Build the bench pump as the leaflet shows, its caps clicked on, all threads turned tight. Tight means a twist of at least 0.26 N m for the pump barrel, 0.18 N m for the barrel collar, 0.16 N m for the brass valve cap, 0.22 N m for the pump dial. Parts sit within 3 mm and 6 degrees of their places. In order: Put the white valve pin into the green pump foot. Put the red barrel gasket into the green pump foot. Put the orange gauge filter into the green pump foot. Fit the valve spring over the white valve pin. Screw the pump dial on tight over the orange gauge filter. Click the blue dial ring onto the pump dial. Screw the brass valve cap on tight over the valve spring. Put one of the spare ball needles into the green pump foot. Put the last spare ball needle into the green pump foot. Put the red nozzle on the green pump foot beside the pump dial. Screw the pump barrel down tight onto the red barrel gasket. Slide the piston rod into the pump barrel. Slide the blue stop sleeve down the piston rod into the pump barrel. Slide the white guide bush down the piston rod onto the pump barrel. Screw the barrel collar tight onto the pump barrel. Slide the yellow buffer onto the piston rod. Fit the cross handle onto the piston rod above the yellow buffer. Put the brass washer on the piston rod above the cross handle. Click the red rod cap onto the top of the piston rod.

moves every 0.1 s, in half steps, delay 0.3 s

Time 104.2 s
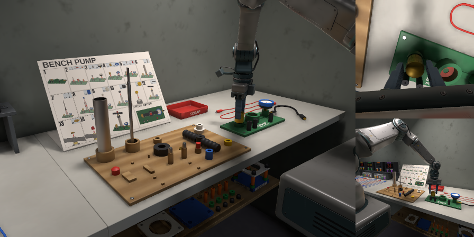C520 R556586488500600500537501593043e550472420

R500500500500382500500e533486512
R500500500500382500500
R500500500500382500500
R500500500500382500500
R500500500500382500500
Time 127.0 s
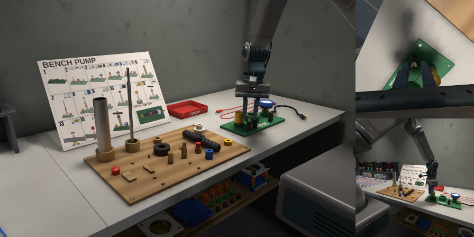C520 R562583478500600501402499518023e571457420

R409498421500462500500
R410498423500462500500
R409498423500462500500
R409500423500462500500
R410500425500464500500
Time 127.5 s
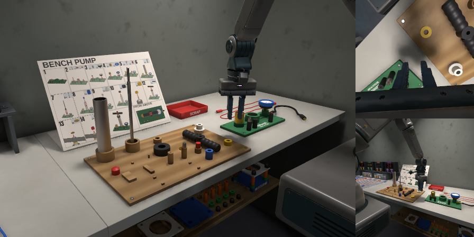C520 R546578463499600500400499494023e565451409

R409498423500464500500
R409498423500462500500
R411498424500462500500
R423506434500468500500
R444518452500478500500
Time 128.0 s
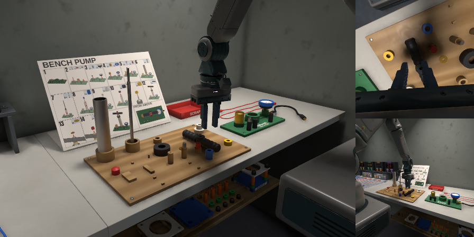C520 R521578441499600500409500458026e555449399

R467520472498486501500
R486510489
hold
hold
hold
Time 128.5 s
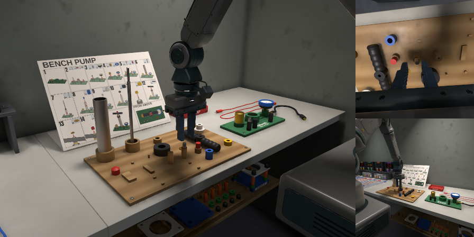C520 R504581426500600500422500437026e547452393

R501518502
R500534500
R500532500
R500516500
hold
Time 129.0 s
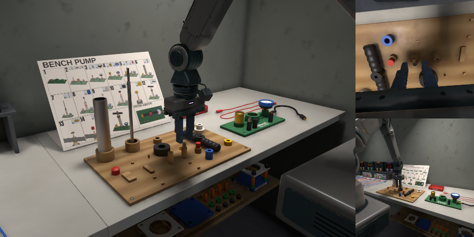C520 R504583426499600500422499437026e546453394

hold
R500500500499500498482
hold
hold
hold
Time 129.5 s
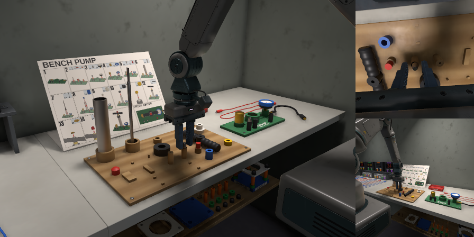C520 R504586426499600500422499437026e545455395

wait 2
R500476500
R501452502
R506436503501502502500
R517440511500508500500
R543458536500520500500
